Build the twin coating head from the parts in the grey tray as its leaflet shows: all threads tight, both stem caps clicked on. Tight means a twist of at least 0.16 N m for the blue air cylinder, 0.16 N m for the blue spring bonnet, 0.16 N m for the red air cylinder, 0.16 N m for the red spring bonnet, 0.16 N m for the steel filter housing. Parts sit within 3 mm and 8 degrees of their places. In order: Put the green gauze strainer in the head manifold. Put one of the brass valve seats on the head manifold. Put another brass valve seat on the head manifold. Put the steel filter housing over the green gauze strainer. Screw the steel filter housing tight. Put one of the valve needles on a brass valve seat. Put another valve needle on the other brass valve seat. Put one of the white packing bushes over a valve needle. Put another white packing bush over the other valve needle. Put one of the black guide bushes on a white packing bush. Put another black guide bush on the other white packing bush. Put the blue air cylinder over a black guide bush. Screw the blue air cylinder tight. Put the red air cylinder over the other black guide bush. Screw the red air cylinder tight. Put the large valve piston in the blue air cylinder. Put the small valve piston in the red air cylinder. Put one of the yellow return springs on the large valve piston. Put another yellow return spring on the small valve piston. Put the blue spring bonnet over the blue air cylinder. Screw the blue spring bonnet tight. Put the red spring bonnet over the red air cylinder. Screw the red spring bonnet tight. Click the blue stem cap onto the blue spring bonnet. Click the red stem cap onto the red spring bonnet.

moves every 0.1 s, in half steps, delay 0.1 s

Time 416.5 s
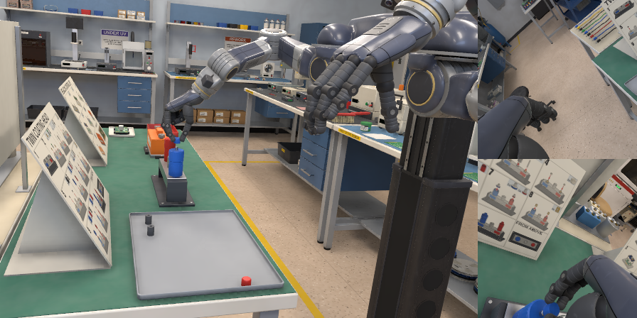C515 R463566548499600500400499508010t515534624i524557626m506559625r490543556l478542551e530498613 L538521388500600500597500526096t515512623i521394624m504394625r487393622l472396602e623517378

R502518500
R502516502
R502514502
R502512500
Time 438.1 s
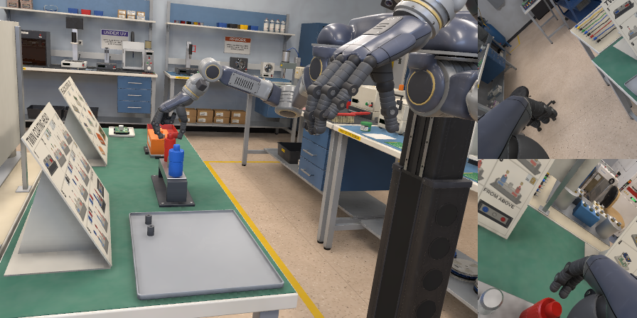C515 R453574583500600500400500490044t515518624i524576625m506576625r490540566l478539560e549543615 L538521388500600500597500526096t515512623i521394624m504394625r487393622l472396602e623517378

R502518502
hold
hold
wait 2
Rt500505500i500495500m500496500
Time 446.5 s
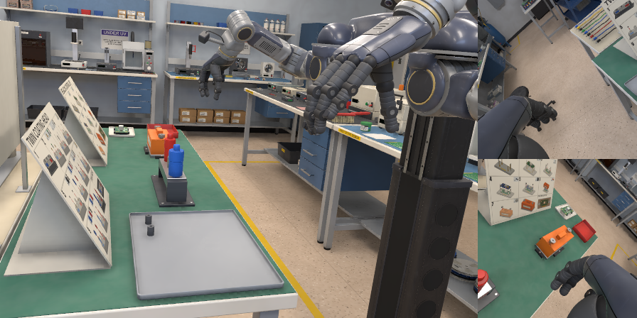C515 R482539591500600500444500583052t515514624i524580625m507580625r490540566l479539560e551510622 L538521388500600500597500526096t515512623i521394624m504394625r487393622l472396602e623517378

hold
hold
hold
hold
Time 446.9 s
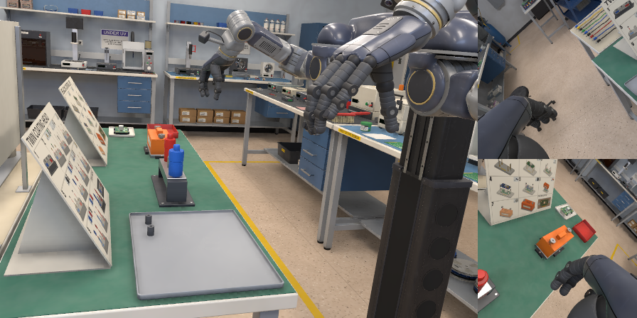C515 R482539591500600500444500583052t515514624i524580625m507580625r490540566l479539560e551510622 L538521388500600500597500526096t515512623i521394624m504394625r487393622l472396602e623517378

done
